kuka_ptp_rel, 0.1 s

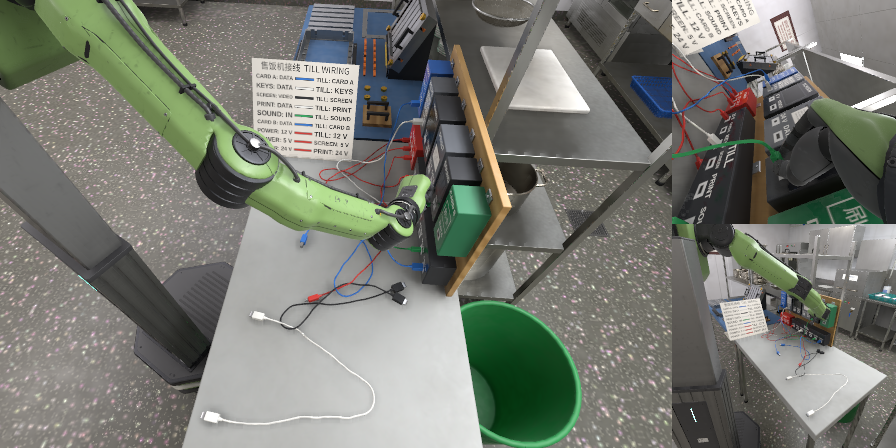R joints -19 60 48 41 28, 380 -654 1030, 57 -33 -75, 80 41 43, 0, tips 16 38 123, 16 58 125, 7 46 62, -10 43 56. Torso joints 929. Base. Camera -178 -756 1628, 52 31 -79, 54 -84 2

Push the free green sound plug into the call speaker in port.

PTP_REL {A1 0.40, A2 -0.10, A3 -0.45, A4 0.03, A5 -0.21}
